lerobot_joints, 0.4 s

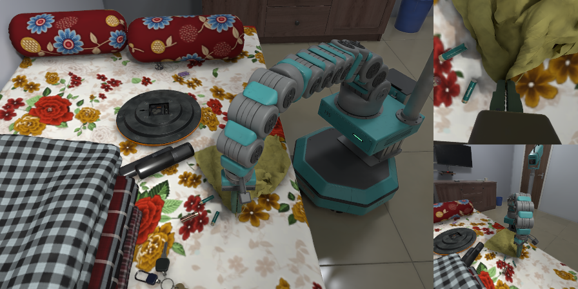R joints -2 23 -10 2 7 34 140, 740 213 22, 0 0 -100, -88 47 0, 2. Torso joints 210. Camera 1035 641 771, -35 -62 -70, -87 49 -1
{"j1.pos": -1.7, "j2.pos": 22.7, "j3.pos": -9.8, "j4.pos": 1.7, "j5.pos": 7.4, "j6.pos": 34.5, "j7.pos": 139.6, "grip.pos": 2, "t1.pos": 210.5}

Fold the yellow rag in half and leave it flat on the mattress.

{"j1.pos": -1.7, "j2.pos": 22.7, "j3.pos": -9.8, "j4.pos": 1.7, "j5.pos": 7.4, "j6.pos": 34.5, "j7.pos": 139.6, "grip.pos": 30, "t1.pos": 210.5}
